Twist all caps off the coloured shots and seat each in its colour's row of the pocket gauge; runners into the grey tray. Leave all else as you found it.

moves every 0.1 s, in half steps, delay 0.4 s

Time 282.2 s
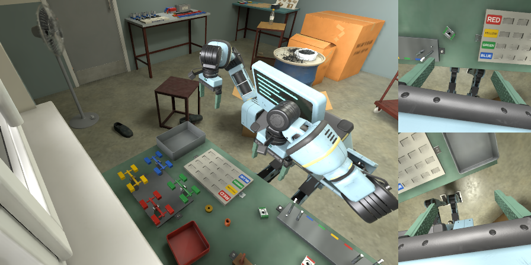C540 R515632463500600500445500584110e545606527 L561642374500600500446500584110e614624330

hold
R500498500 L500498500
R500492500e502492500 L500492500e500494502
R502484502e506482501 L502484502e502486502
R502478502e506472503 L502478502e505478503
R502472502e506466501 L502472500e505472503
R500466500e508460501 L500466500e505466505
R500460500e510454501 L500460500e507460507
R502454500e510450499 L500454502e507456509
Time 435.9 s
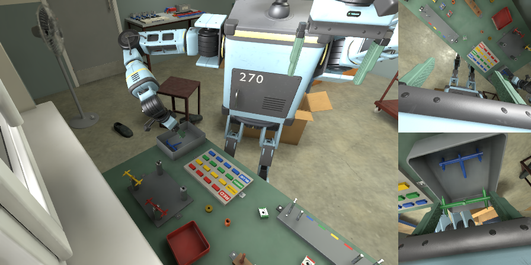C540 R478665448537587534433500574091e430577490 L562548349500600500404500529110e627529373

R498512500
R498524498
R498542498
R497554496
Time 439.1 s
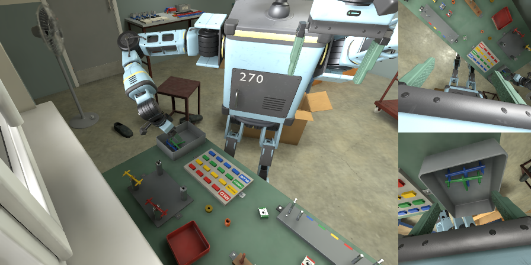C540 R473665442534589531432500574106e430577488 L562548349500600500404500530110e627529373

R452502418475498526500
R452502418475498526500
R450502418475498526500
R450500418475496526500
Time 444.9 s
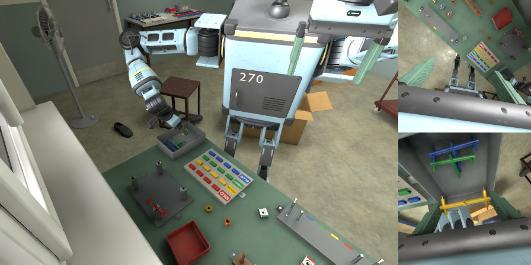C540 R481665454537586534433500574091e430576494 L562548349500600500404500530110e627529373

R500526500
R500542500
R502554500
R502552500
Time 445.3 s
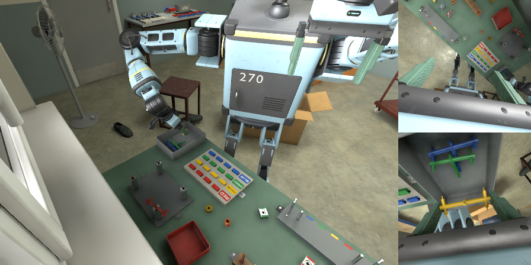C540 R481665454538586535433500574091e430577493 L562548349500600500404500530110e627529373

R500542500
R500528500e502516488
R500518500
hold
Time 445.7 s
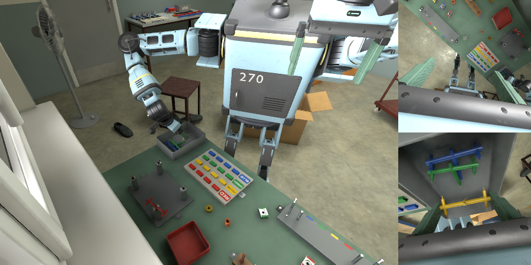C540 R481674454538586535433500574091e430579488 L562548349500600500404500530110e627529373

hold
R500500500
hold
R500500500500500502510
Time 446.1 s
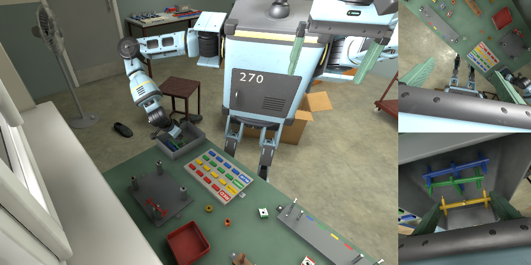C540 R481681454538586535433500574091e430582484 L562548349500600500404500530110e627529373

R500500500500500502508
hold
hold
R500496500
R498480498
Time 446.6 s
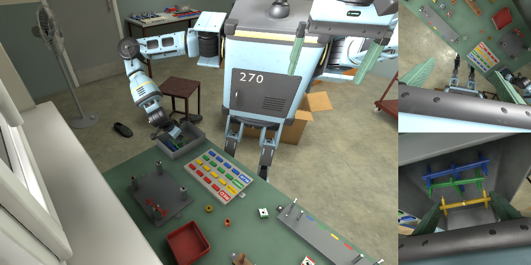C540 R481681454538586535433500574096e430582484 L562548349500600500404500530110e627529373

R497460494
R494432485
R490416469498500500500
R487436435495498505500
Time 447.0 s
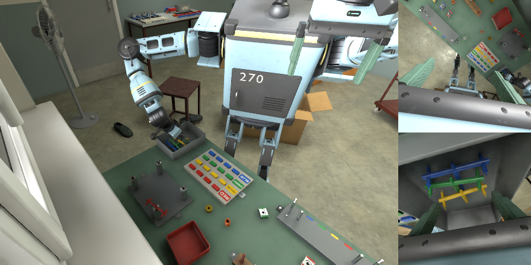C540 R481681454537586535433499574099e430582484 L562548349500600500404500530110e627529373

R487468405489498510511
R486490387486498514500e499498419
R486500381482498519500e502496415
R484502381479498521500e507498418
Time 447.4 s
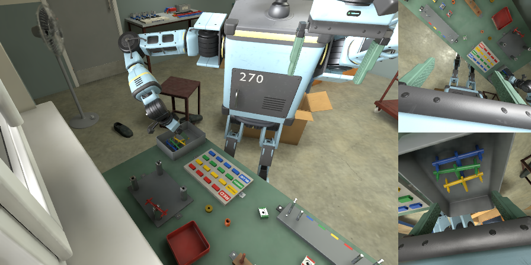C540 R480667451537587534433500574099e430578490 L562548349500600500404500530110e627529373

R484502383477498523500e512498424
R484502383477498523500e516498423
R484502381475498526500e518498427
R482504383475496526500e522500428
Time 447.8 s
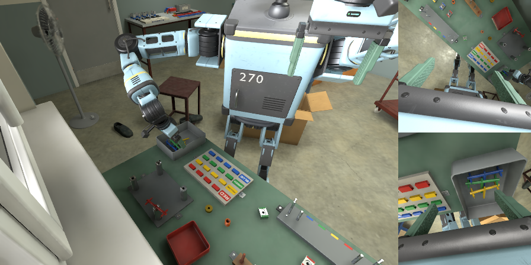C540 R477663428527593525431500573110e430577475 L562548349500600500404500529110e627529373

R484500381473496526500e525500430
R484498381473498526500e529500431
R484500383475498526500e533504431
R482496381475496524500e537504432
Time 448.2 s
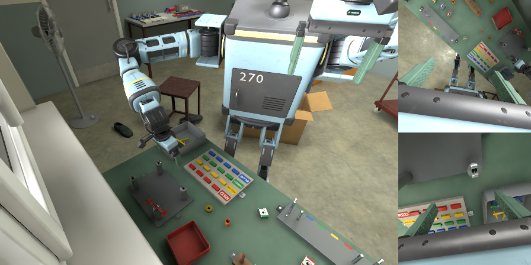C540 R473664402510599509430500572110e433577458 L562548349500600500404500530110e627529373

R482500387477496523500e540508436
R484500401479498521500e539508444
R489500417482498519500
R490504445486498514500
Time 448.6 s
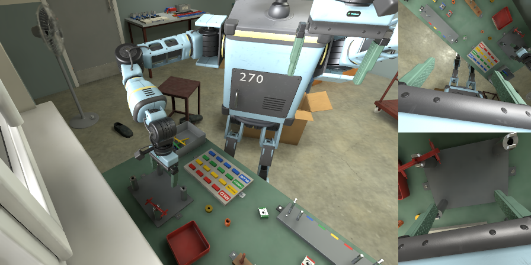C540 R470664376491599490428500570110e439577443 L562548349500600500404500530110e627529373

R496506470489498510500
R496506488
R497502496498500502500
hold
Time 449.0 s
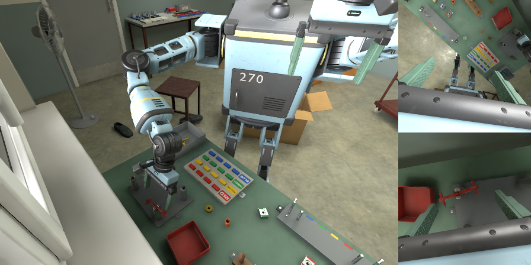C540 R467664354477594475427500568110e448579430 L562548349500600500404500530110e627529373

hold
R501512504500492500500
R501522504500486500500
R501528506500484500500
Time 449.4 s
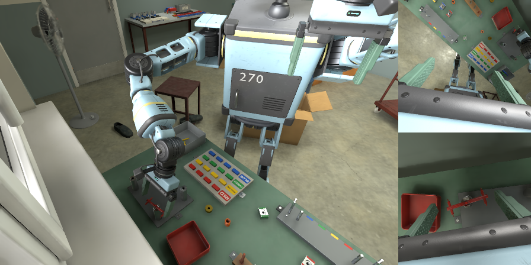C540 R466664350473592471427500568110e450580428 L562548349500600500404500530110e627529373

R501526504500484500500
R501522504500488500500
R500512500
R500506500
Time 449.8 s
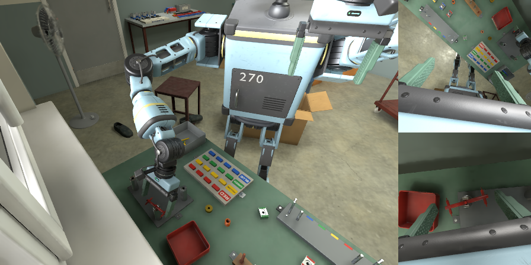C540 R466667351474592469423500564110e449581429 L562548349500600500404500530110e627529373

hold
hold
R500500500500500500465
hold
